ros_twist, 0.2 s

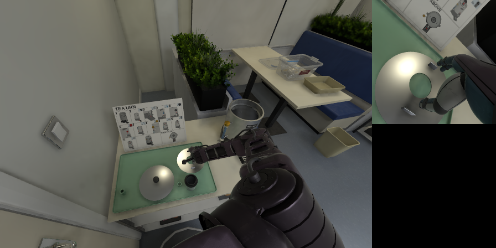R 417 -330 53, -5 3 -100, 89 -45 -6, 77, tips 13 11 104, 19 101 98, 3 100 104, -8 26 76, -15 28 69. Base. Head -37 48. Camera 113 -51 809, 54 -41 -74, -60 -80 0

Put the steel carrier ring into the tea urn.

twist: {linear: {x: 0.014, y: 0.015, z: -0.087}, angular: {x: 0.00, y: 0.00, z: 0.04}}
gripper: {position: 0.077}
thumb: {thumb_x: 0.000, thumb_y: 0.000, thumb_z: 0.000}
index: {index_x: 0.000, index_y: 0.000, index_z: 0.000}
middle: {middle_x: 0.000, middle_y: 0.000, middle_z: 0.000}
ring: {ring_x: 0.000, ring_y: 0.000, ring_z: 0.000}
little: {little_x: 0.000, little_y: 0.000, little_z: 0.000}
cmd_vel: {linear: {x: 0.000, y: 0.000}, angular: {z: 0.00}}
head: {pan: 0.00, tilt: 0.00}
